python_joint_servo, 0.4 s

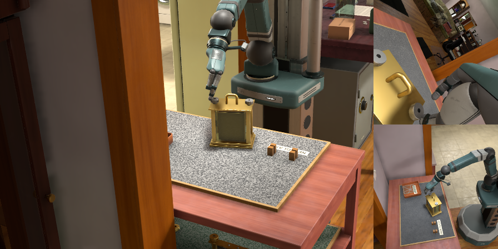R joints -17 14 92 27 -18, 643 187 180, 23 -12 -97, 84 52 13, 18, tips 15 24 125, 15 70 126, 6 43 74. Torso joints 479. Base. Camera 2008 1218 897, -69 -58 -43, -62 78 -5
arm.servo_j([-0.304, 0.244, 1.611, 0.479, -0.317])
arm.gripper.move(0.018)
arm.move_thumb(0.015, 0.024, 0.125)
arm.move_index(0.015, 0.070, 0.126)
arm.move_middle(0.006, 0.043, 0.074)
torso.move(0.479)
base.move(0.000, 0.000, 0.000)

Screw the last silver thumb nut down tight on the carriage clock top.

arm.servo_j([-0.346, 0.265, 1.579, 0.594, -0.796])
arm.move_thumb(0.015, 0.023, 0.125)
arm.move_middle(0.006, 0.044, 0.073)
base.move(0.000, 0.000, 0.001)
